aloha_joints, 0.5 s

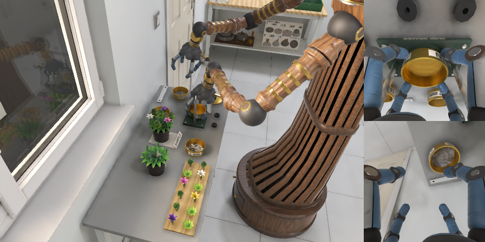R joints 59 50 -91 108 34 -95 24, 686 -280 167, 27 -13 -95, 92 34 22, 115, tips 0 -67 179, 67 0 179, 0 67 179, -67 0 179. L joints 31 48 -102 99 34 -81 19, 594 -27 49, 24 -5 -97, -54 83 -17, 101, tips 0 60 179, 60 0 179, 0 -60 179, -60 1 179. Torso joints 460. Camera 617 1286 1098, 4 -75 -66, -100 -6 2
[0.543, 0.831, -1.777, 1.736, 0.585, -1.419, 0.331, 0.51, 0.000, 0.060, 0.179, 0.060, 0.000, 0.179, 0.000, -0.060, 0.179, -0.060, 0.001, 0.179, 1.027, 0.866, -1.583, 1.879, 0.591, -1.650, 0.420, 0.59, 0.000, -0.067, 0.179, 0.067, 0.000, 0.179, 0.000, 0.067, 0.179, -0.067, 0.000, 0.179, 0.460]

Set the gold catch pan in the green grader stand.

[0.572, 0.896, -1.700, 1.916, 0.643, -1.585, 0.403, 0.58, 0.000, 0.067, 0.179, 0.068, 0.000, 0.179, 0.000, -0.067, 0.179, -0.067, 0.001, 0.179, 0.996, 0.898, -1.618, 1.856, 0.648, -1.540, 0.206, 0.59, 0.000, -0.067, 0.179, 0.067, 0.000, 0.179, 0.000, 0.067, 0.179, -0.067, 0.000, 0.179, 0.460]
